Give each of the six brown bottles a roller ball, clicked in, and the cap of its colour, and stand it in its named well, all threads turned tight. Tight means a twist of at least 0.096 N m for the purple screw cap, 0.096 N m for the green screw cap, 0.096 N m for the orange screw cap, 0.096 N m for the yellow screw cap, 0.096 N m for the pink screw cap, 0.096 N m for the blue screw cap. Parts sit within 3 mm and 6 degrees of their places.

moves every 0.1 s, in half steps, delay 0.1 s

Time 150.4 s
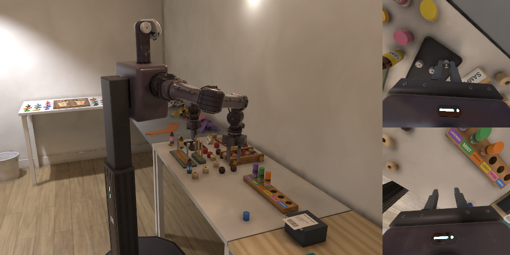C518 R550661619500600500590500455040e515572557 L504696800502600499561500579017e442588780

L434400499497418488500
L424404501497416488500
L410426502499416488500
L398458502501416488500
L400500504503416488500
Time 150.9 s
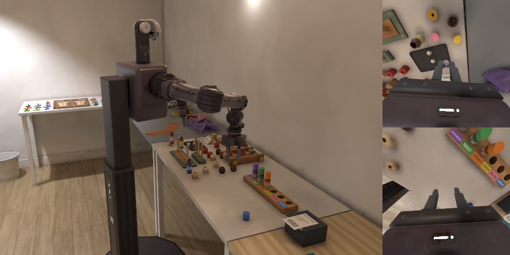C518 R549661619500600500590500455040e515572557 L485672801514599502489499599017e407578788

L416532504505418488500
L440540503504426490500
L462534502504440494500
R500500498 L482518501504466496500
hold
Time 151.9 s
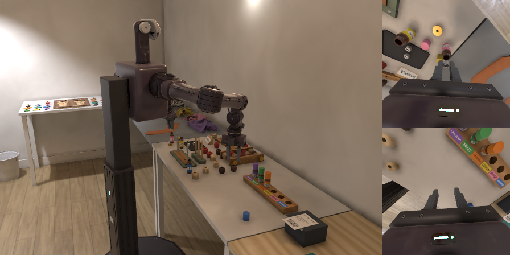C518 R549661619500600500590500455040e516572557 L464678802516597519423500564017e387577784

L496520494
L494518494
L494508496
hold
L496500496
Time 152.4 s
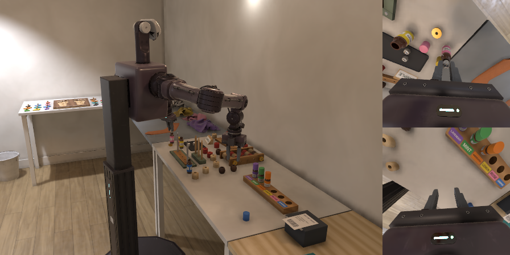C518 R550661619500600500590500455040e516572557 L464682802516597519423500564017e387578784

L496502496
L498504496
L498504498496500504500e516498507
L498502500492500506500
hold
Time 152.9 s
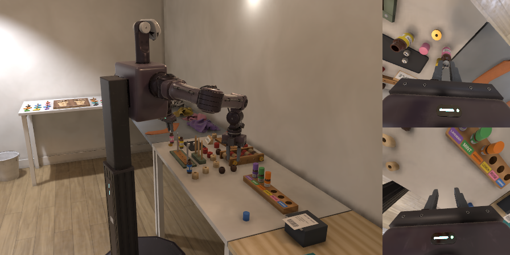C518 R549661619500600500590500455040e516572557 L463683801514597518423500564017e388578784

hold
hold
hold
hold
L502500500
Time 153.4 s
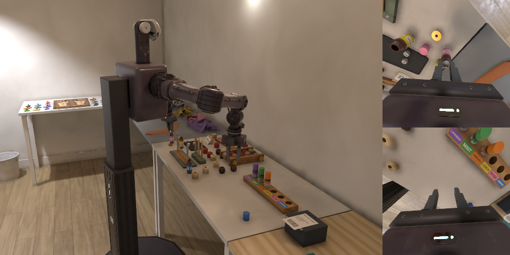C518 R549661619500600500590500455040e516572557 L463683801513598515423500564017e389578785

L502500498
L500498498
hold
hold
hold
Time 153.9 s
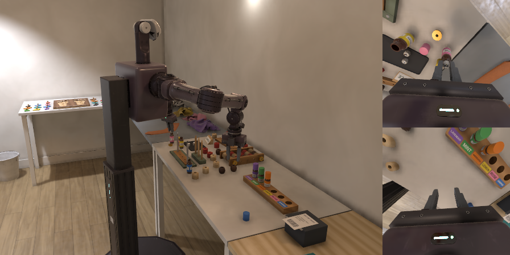C518 R550661619500600500590500455040e516572557 L464683801513598515423500564017e390578785

L500500500492500508500
L502502502483500515500
L502502504479500517500
L500504502479500515500
L498508500488500509500
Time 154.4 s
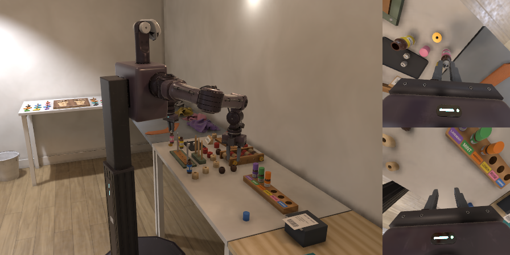C518 R550661619500600500590500455040e516572557 L464684802503600503423500564017e397580786

L494512500
L490520500500500502500
L488526499
hold
L490526502
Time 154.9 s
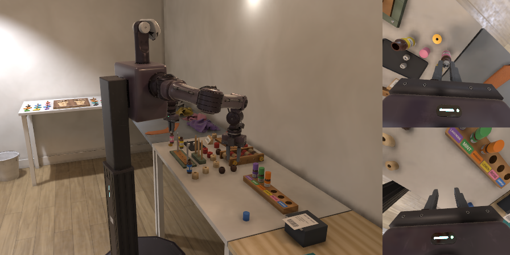C518 R549661618500600500590500455040e516572557 L464684802500600500423500564017e401581787

hold
hold
L494512502
L498502500500500500515
L500500500
hold
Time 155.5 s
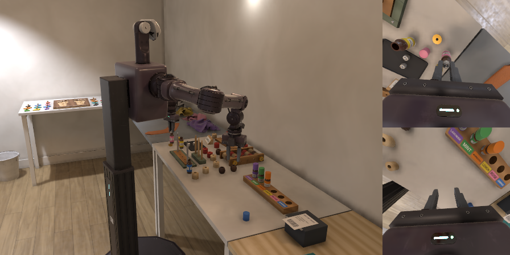C518 R550661619500600500590500455040e516572557 L464684802500600500423500564017e401581787

hold
hold
hold
L498494498500504500500
L500478498500518500500
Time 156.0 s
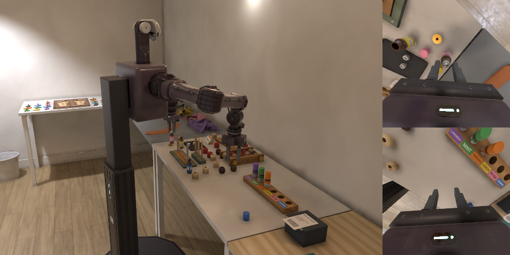C518 R550660619500600500590500455040e516572557 L464684802500600500423500564032e401581787

L504462494500536500509
L523454477500558500500
L544462460500574500500
L556496450500580500500e550500506
L556532450500582500500e564508505
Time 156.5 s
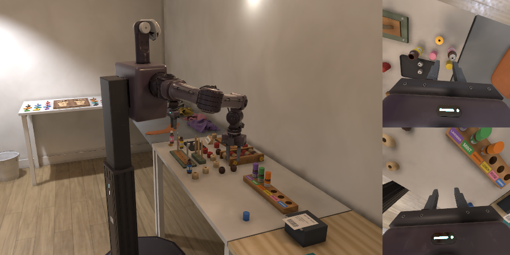C518 R549660619500600500590500455040e516572557 L470676797500600500456500590039e402578787

L539558466500582500500
L517566485500580498500
L502556494500572498500
L498540498502560498500
L496520500502534500500
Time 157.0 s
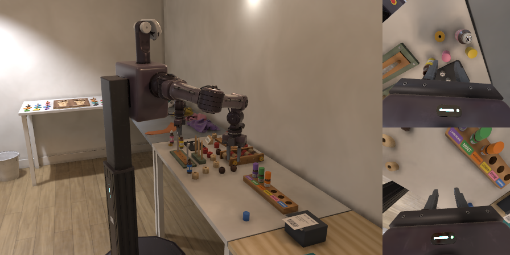C518 R550661619500600500590500455040e515572557 L479689789500600500530500596041e414582787

L498504500500510500500
hold
hold
L496532500
L494562500
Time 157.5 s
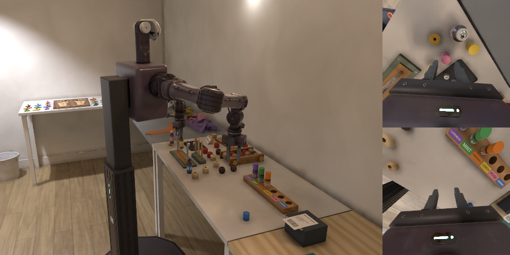C518 R550661619500600500590500455040e516572557 L479692790500600500544500590041e415583787

L494556498e524524493
L498530500e518510497
L498510500
hold
hold
